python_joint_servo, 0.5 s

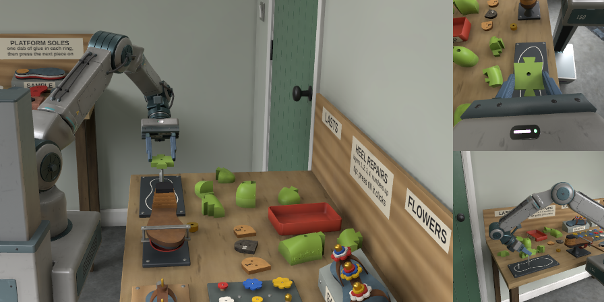R joints 26 53 8 74 -26 98 -21, 486 -251 107, -73 -11 -68, -17 99 1, 57. Torso joints 486. Base. Camera -1253 -422 709, 95 -1 -32, 0 -100 2
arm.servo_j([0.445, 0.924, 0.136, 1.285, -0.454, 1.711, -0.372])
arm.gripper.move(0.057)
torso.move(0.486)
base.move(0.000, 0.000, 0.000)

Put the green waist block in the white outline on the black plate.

arm.servo_j([0.437, 1.012, 0.126, 1.286, -0.455, 1.627, -0.339])
arm.gripper.move(0.044)
